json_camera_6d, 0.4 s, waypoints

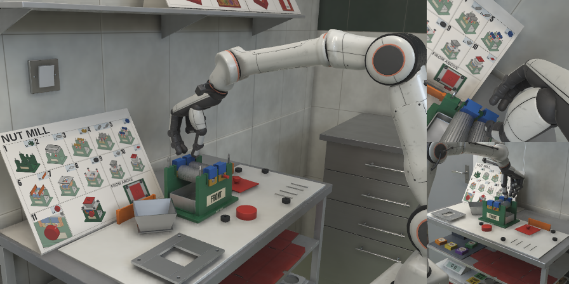R -75 22 1273, -3 96 29, -78 -20 59, 31, tips 22 41 177, 33 92 178, 9 92 178, -14 57 88, -31 56 80. Base. Camera 530, 2 -96 -27
{"arm": {"position": [-0.075, 0.022, 1.273], "rotation": [-0.626, 0.204, -0.753, -0.779, -0.202, 0.593], "gripper": 0.031, "thumb": [0.022, 0.041, 0.177], "index": [0.033, 0.092, 0.178], "middle": [0.009, 0.092, 0.178], "ring": [-0.014, 0.057, 0.088], "little": [-0.031, 0.056, 0.080]}, "base": [0.000, 0.000, 0.000]}

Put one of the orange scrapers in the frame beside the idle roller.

{"arm": {"position": [-0.075, 0.011, 1.270], "rotation": [-0.625, 0.204, -0.753, -0.780, -0.202, 0.593], "gripper": 0.031, "thumb": [0.022, 0.041, 0.177], "index": [0.033, 0.093, 0.178], "middle": [0.009, 0.092, 0.178], "ring": [-0.014, 0.057, 0.093], "little": [-0.030, 0.056, 0.084]}, "base": [0.000, 0.000, 0.000]}
